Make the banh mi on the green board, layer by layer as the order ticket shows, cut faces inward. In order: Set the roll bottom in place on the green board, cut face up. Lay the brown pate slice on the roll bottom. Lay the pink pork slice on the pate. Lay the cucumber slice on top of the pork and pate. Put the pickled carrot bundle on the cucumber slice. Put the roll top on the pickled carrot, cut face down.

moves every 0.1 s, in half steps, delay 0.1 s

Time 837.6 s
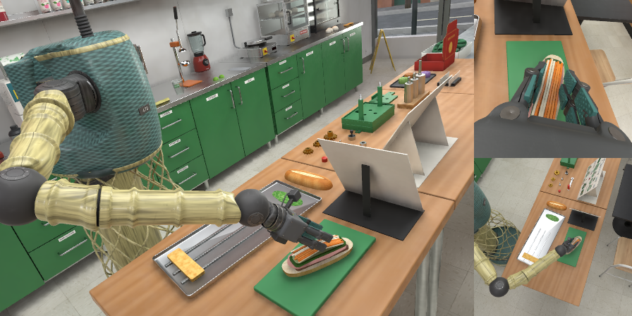C526 R526655430566570526536499407035e376572394

R499502502
hold
hold
hold
R502480510500502500500
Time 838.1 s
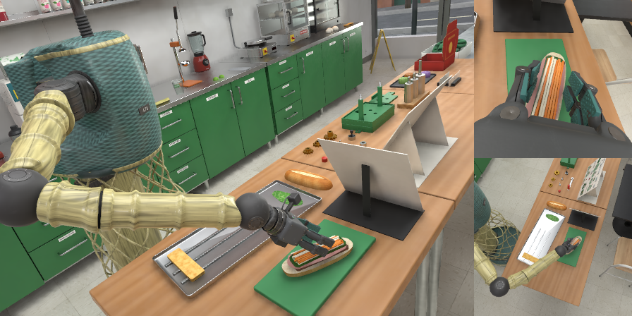C526 R526656430566570526536500407053e376572394

R502462523500504500534
R505458545500510500500
R507464561500516500500e513486502
R510472573498520499500e515508505
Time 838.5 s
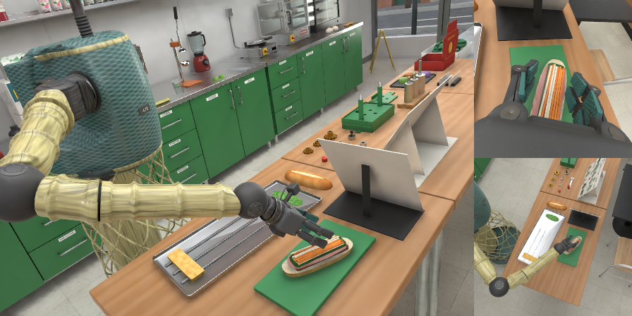C526 R527649437568570522531500405083e378567394

R511480580498524499500e526522510
R512482587501526498500e531536515
R512486592501528498500e542544520
R514488597499530497500e555550528
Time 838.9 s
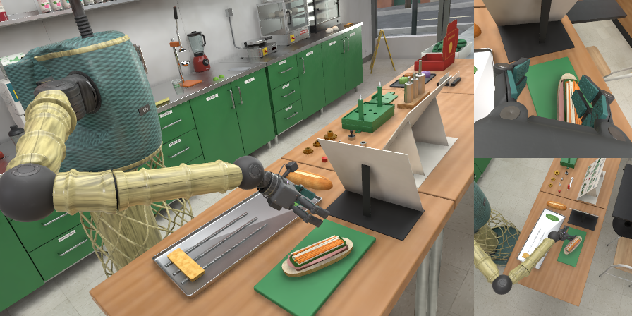C526 R529645458571570507510499401087e385574397

R515492600499532497500
R513496599501532498500
R510500600499532497500
R512502601498534499500
